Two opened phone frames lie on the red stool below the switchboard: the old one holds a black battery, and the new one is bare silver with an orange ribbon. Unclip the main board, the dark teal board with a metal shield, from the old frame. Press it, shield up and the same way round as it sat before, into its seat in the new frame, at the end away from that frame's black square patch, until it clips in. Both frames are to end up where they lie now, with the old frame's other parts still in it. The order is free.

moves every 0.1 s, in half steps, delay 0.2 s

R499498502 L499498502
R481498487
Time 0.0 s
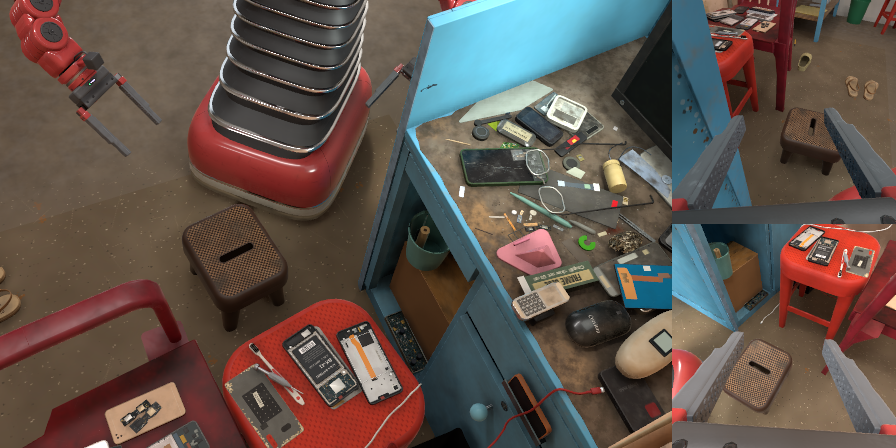C558 R433772461569560460446506416080e401729535 L554792497435539434425484565080e571739574

R453498466
R428498445
R415498436e471438403
R423498441e470432405
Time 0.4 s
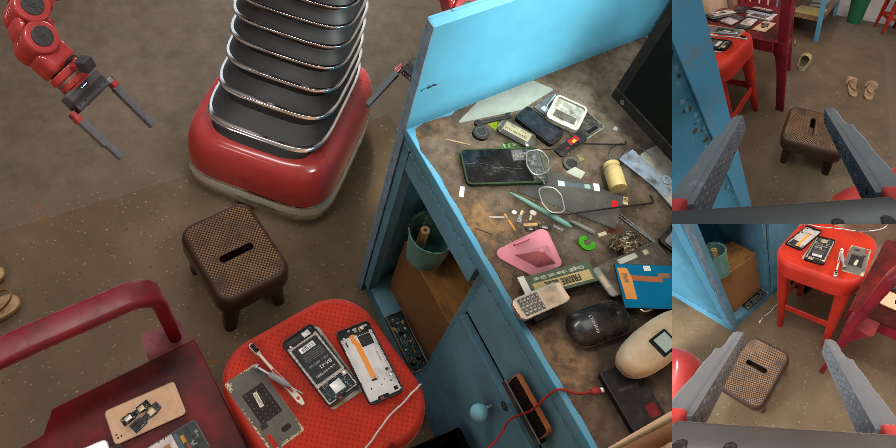C558 R428773458570560461447507416080e399728532 L554791498435539434425484565080e570738574

R436496452
R459496471
hold
hold
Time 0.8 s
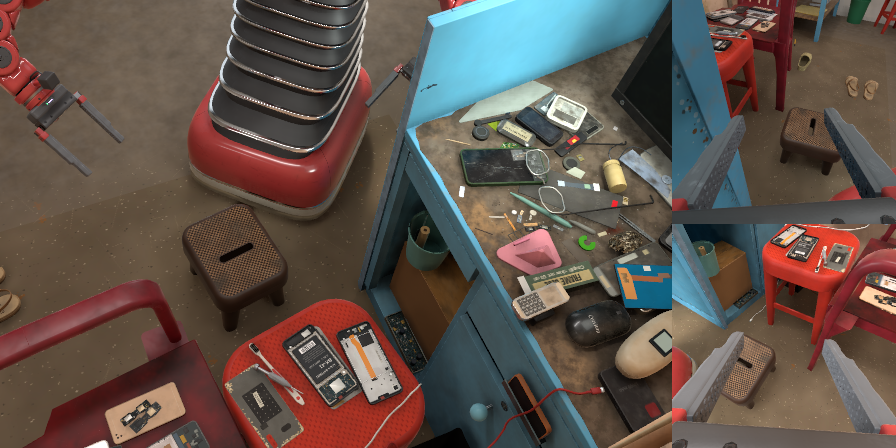C558 R417773448570559461447507416080e394716515 L554791497435539434425484565080e570738574

L500498500
hold
hold
hold
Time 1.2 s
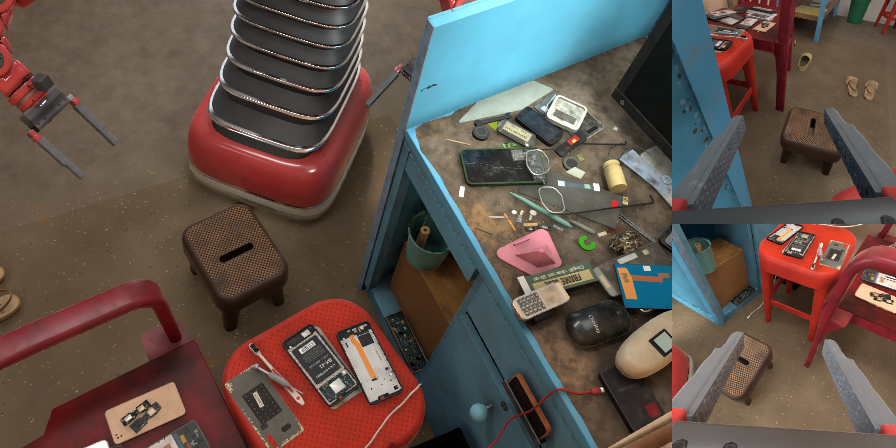C558 R414772447569560460446507416080e392713512 L554791497435539434425484565080e571738574

hold
R502494501
hold
hold
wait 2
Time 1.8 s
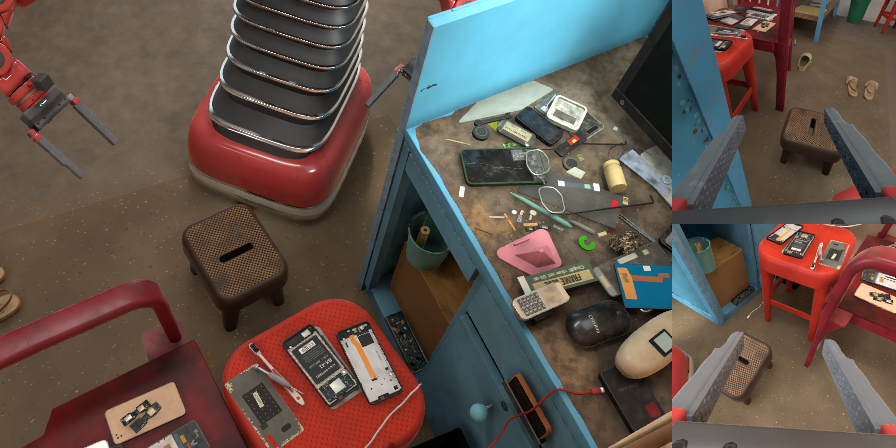C558 R414772447569560460446506416080e393713512 L554791497435539434425484565080e571738574

L497500501500502500500
L486508497499506497500
L467520492497516490500
L441536487493528483500
L417550483488542474500
L395562484483554471500
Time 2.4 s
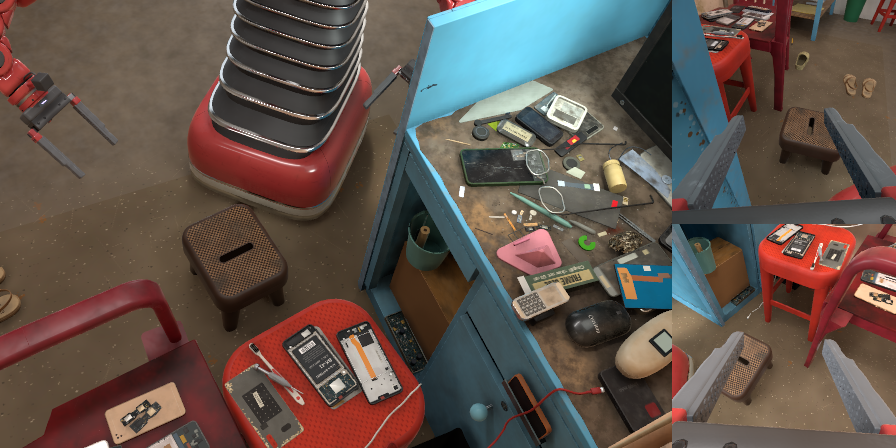C558 R414772447569560460446506416080e393713512 L552793497433539436427486567080e571739572

L377570488477564464500
L364572494472572460500
L360572501464576458500
L359568509459580460500e453532435
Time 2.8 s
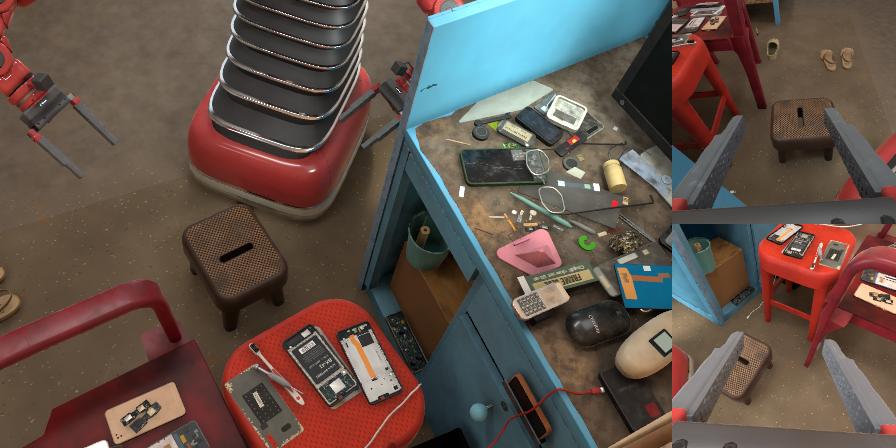C558 R414772447569560460446506416080e393713512 L535803494424545453449504586080e569744563

L361560514454580462500e447530441
L371550516451576466500e443526450
L383542520449572469500e446520460
L398532523454564475500e449516469
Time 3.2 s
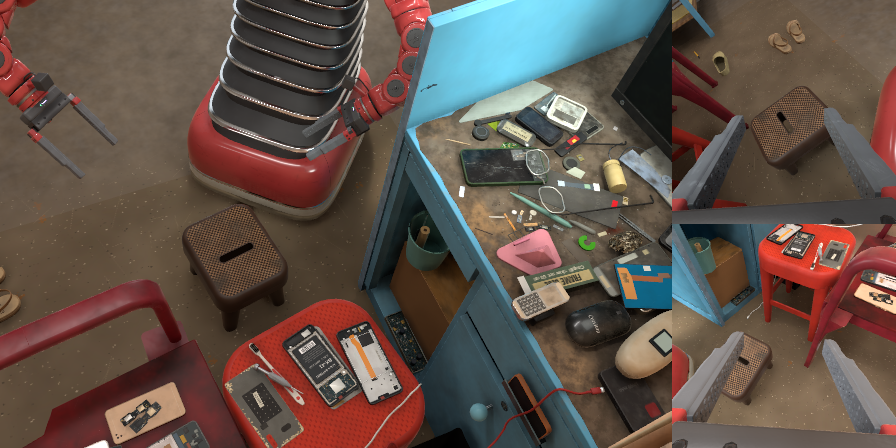C558 R414772447569560460446506416080e393713512 L510815494420556478497532595080e561750551

L415522519458554481500e457512478
L433514516467542486500e466510484
L455508512475530491500e476506489
L476504507
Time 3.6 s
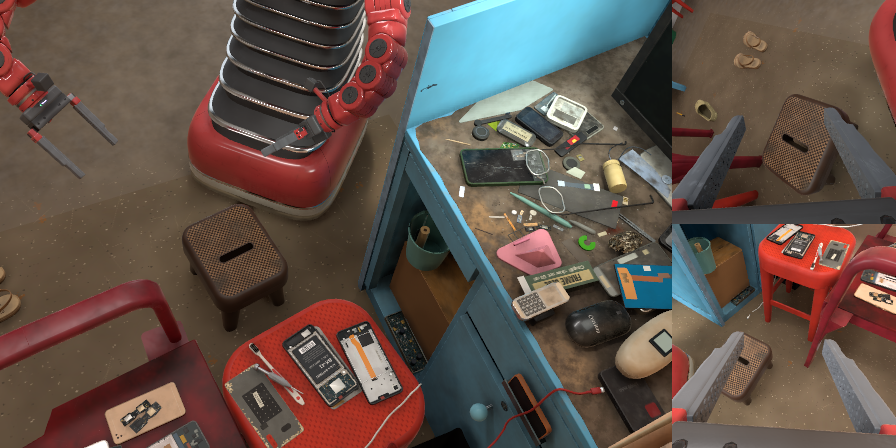C558 R414772447569560460446506416080e393713512 L491822498424564493538554575080e553753545

hold
hold
L500498500500500500500
hold
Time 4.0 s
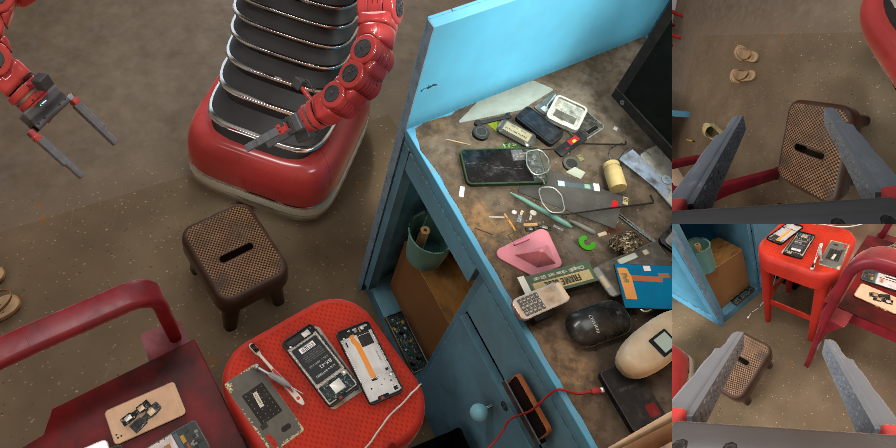C558 R414772447569560460446506416080e393713512 L485823499425567496550560563080e549754544

hold
hold
hold
L501496503
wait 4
